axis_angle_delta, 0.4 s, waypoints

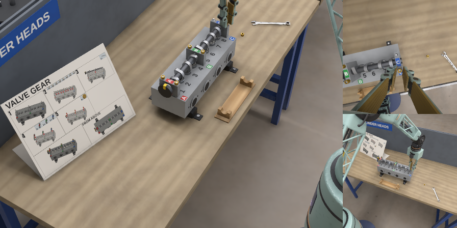R 707 -390 203, 0 0 -100, -35 -94 0, 20. Camera 59 1106 1438, 35 -58 -74, -86 -51 0

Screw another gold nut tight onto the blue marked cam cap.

position: 0.1 0.0 0.0; rotation: 0.00 0.00 1.00 37.7
